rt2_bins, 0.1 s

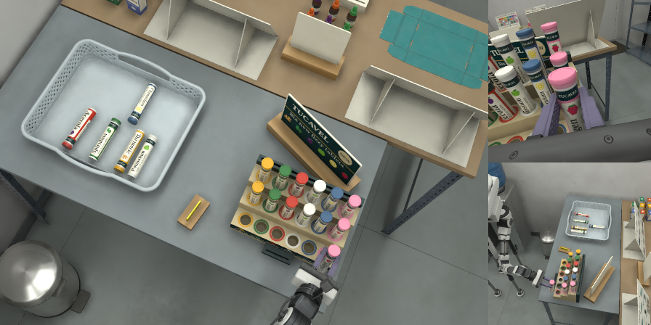R 618 -527 1044, 90 -33 -29, -34 -94 2, 28. Base. Camera 244 -262 2494, 37 1 -93, 19 -98 7

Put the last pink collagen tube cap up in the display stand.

0 135 126 123 128 128 127 255 128 128 128
